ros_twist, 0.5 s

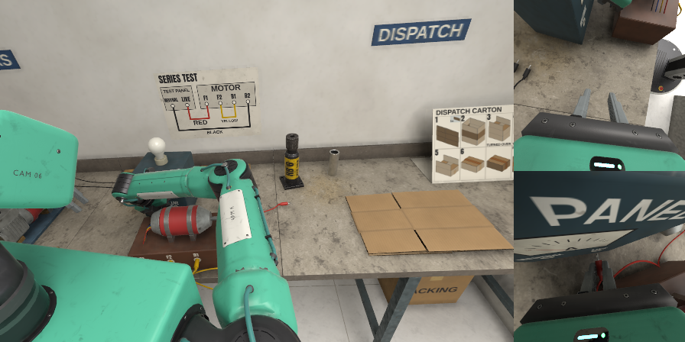R 603 187 63, 44 -25 -86, 11 -94 33, 11. L 516 458 145, 8 -41 -91, -98 -20 0, 34. Base. Camera -31 -287 720, 80 18 -57, 18 -98 -6

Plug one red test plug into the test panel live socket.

right_twist: {linear: {x: 0.000, y: -0.002, z: -0.007}, angular: {x: 0.00, y: 0.00, z: 0.01}}
right_gripper: {position: 0.000}
left_twist: {linear: {x: 0.000, y: 0.000, z: 0.000}, angular: {x: 0.00, y: 0.00, z: 0.00}}
left_gripper: {position: 0.034}
cmd_vel: {linear: {x: 0.000, y: 0.000}, angular: {z: 0.000}}
